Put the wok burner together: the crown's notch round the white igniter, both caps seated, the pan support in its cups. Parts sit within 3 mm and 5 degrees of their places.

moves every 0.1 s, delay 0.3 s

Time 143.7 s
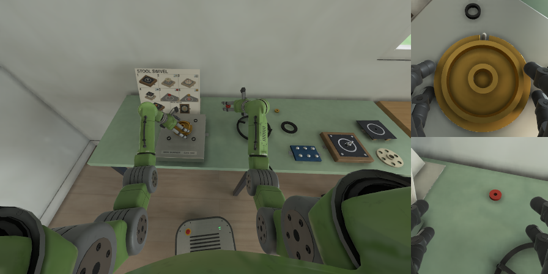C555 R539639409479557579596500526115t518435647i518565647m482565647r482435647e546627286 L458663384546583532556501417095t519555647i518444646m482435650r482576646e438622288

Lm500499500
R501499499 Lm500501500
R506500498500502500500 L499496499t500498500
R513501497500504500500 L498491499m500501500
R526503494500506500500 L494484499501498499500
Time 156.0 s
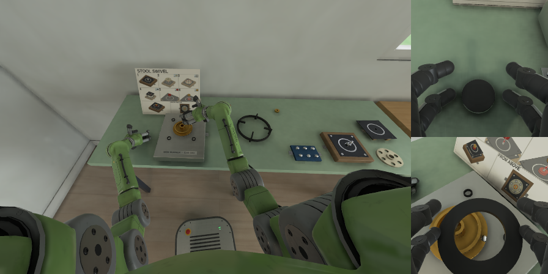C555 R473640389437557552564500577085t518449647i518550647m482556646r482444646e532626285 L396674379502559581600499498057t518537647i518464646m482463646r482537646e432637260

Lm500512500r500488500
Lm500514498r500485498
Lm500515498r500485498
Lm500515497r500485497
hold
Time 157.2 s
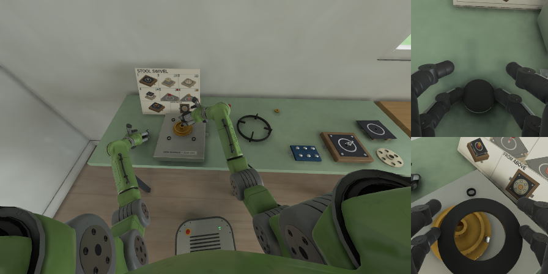C555 R471642388435557549560500580085t518449647i518550647m482556646r482444646e532626285 L396672379502559581600499498057t518537647i518464646m482474649r482525649e432637260

R487512495500492501500 L532460507500502500500
R492507496500495500500 L534460508500503500500
R497503497 L534462508
L531467507500502500500
L526473505500502500500
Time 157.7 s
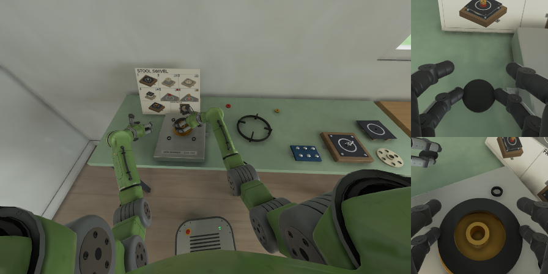C555 R460652385426557536543500590085t518449647i518550647m482556646r482444646e530626289 L408654382503559581600499496057t518537647i518464646m482474649r482525649e434635261

L520478504500502500500
L514485502
L509490501500501499500
hold
hold
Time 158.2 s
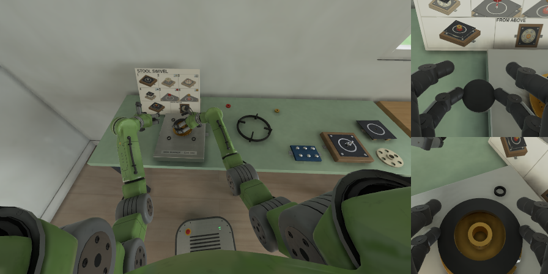C555 R459653385426557535542500591085t518449647i518550647m482556646r482444646e529626289 L421640385506559580600500493057t518537647i518464646m482474649r482525649e436631264

hold
R500501499
R500503499501499500500
R500504499
R501503499
R501503499
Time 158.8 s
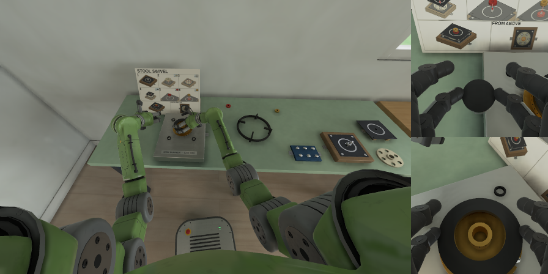C555 R459654385426557535542500591085t518449647i518550647m482556646r482444646e529626289 L422639385507559580600499492057t518537647i518464646m482474649r482525649e437630265

R501503498
R501502498
R501501498
R501500499
hold
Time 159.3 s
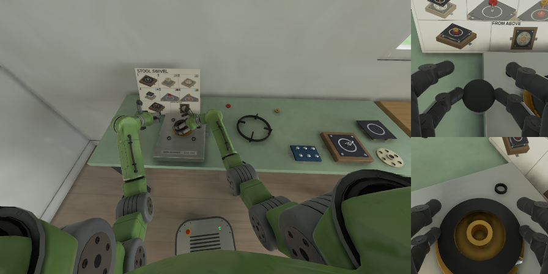C555 R459656385425557535541499591085t518449647i518550647m482556646r482444646e529626289 L422639385507559580600499492057t518537647i518464646m482474649r482525649e437630265

hold
Rm500506501r500494501
hold
Rm500507500r500493500
Rm500509499r500492499
Rr500493499
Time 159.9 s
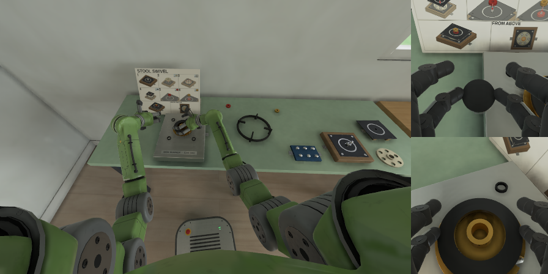C555 R459657385425557535541499591085t518449647i518550647m482558647r482442646e529627289 L422639385507559580600499492057t518537647i518464646m482474649r482525649e437630265

Rm500504500r500496500
hold
hold
hold
hold
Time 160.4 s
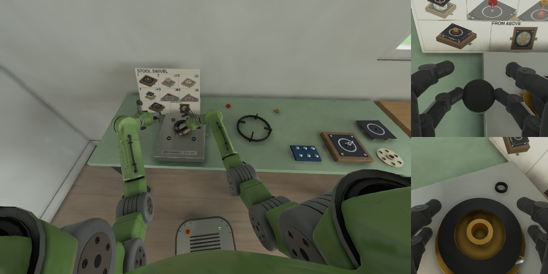C555 R459657385425557535541499591085t518449647i518550647m482567646r482433646e529627289 L422639385507559580600499492057t518537647i518464646m482474649r482525649e437630265

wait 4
R502499499
hold
hold
hold
R500495499
R502490499
R509484502500503500500
R518481506500507500500 L502499499
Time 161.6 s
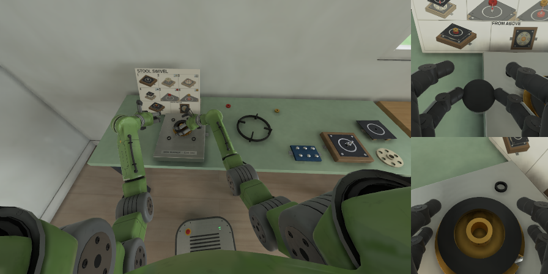C555 R459656385425557535541499591085t518449647i518550647m482567646r482433646e529627289 L422639385507559580600499492057t518537647i518464646m482474649r482525649e437630265

R531480511500512500500 L507500499500501501500
R541482515500516500500 L514502499
R548484518500519500500 L526505499501503500500
R550486519500520500500 L536508499501504500500
R550487519500520500500 L546510499500505500500
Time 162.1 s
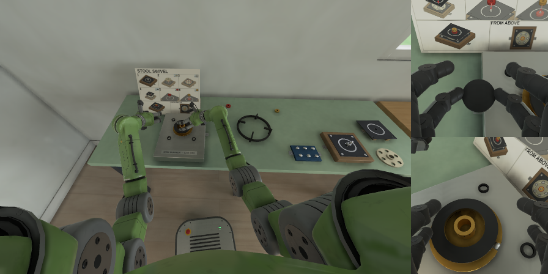C555 R469648389430557543552499585085t518449647i518550647m482567646r482433646e531626288 L424640385507559580600499492057t518537647i518464646m482474649r482525649e437630265

R549488519500520500500 L550511500500505500500
R547489519500519500500 L550512500500505500500
R544491517500518500500 L546511500500505500500
R536492514500515500500 L538509499500504500500
R528493510500512500500 L530507499500504500500
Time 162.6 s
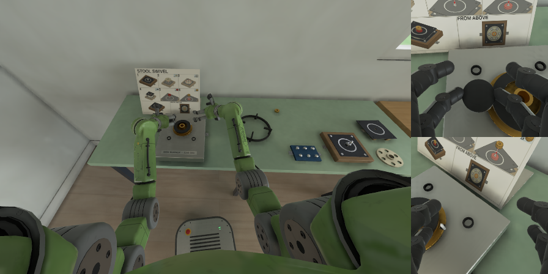C555 R494642399449557564578500562085t518449647i518550647m482567646r482433646e537626285 L444645386513559580599500485057t518537647i518464646m482474649r482525649e442632263

R519495507500508499500 L520504499
R512497504500505499500 L512502499
R505498501
hold
hold
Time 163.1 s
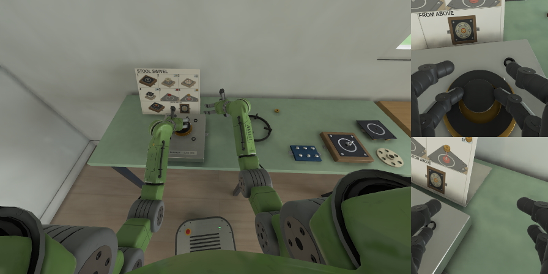C555 R510639406464557573590500544085t518449647i518550647m482567646r482433646e539625286 L460649386517559579598500479057t518537647i518464646m482474649r482525649e445633262

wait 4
R499499499
hold
hold
hold
L500502498500501500500
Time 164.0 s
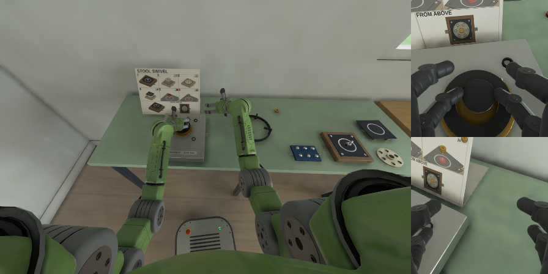C555 R511639406465557574590500543085t518449647i518550647m482567646r482433646e539625286 L461649386517559579598500479057t518537647i518464646m482474649r482525649e446633262

L499504498
L499506498
L499505499
L500506499
L500505499
L500504499
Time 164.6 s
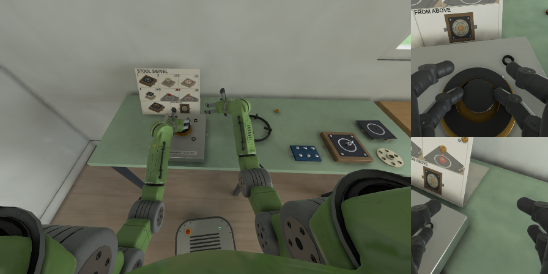C555 R511639406465557574590500543085t518449647i518550647m482567646r482433646e539625286 L461651385518559578598500478057t518537647i518464646m482474649r482525649e446633261

L500503498
hold
hold
L500499499
hold
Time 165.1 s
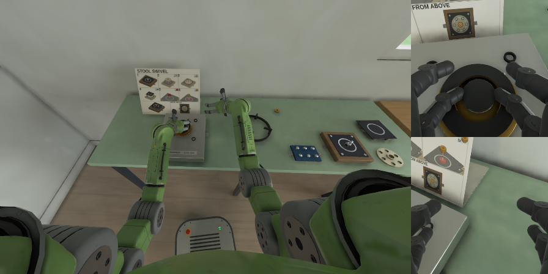C555 R511639406465557574590500543085t518449647i518550647m482567646r482433646e539625286 L461654385518559579598500478057t518537647i518464646m482474649r482525649e446634261

Lm500485500r500515500
hold
Lm500484500r500516500
Lm500491499r500510499
Lm500499498r500501498
L500500499m500503498r500498498
Lr500497499
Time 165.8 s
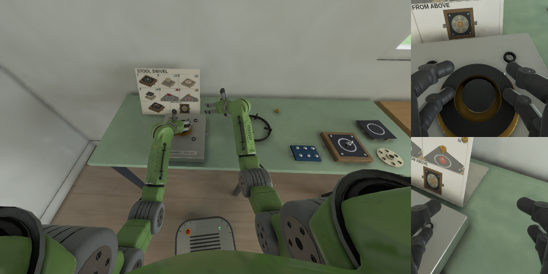C555 R511639406465557574590500543085t518449647i518550647m482567646r482433646e539625286 L461654385518559579598500478057t518537647i518464646m482460649r482539649e445634261

Lm500502499r500498499
hold
Lm500501500
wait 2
Rt500499500i500494500m500494500r500506500 L500494499
R500498499t500504500i500489500m500488500r500512500e500499501 L500489498e500502503
Rt500505500i500488500m500488500r500513500 L503482494499497500500
Ri500488500m500488500r500512500 L507478489497493501500
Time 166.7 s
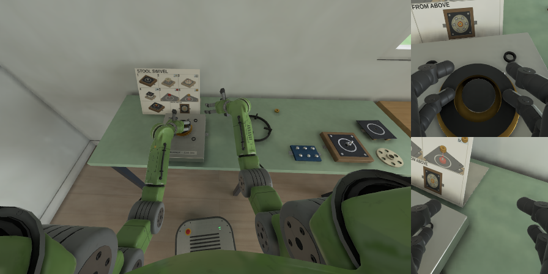C555 R511639406465557574590500543085t518449647i518550647m482567646r482433646e539625286 L461654385518559579598500478057t518537647i518464646m482462647r482537647e446634261

Rt500503500i500488500m500488500r500513500 L511477482494489501500
Rt500502500i500488500m500488500r500513500 L514481477492485501500
Rt500504500i500488500m500488500r500513500 L515484475492484501500
Rt500506500i500494500m500488500r500512500 L515486475492484500500
Rt500508500i500495500m500488500r500512500 L512490479493486500500
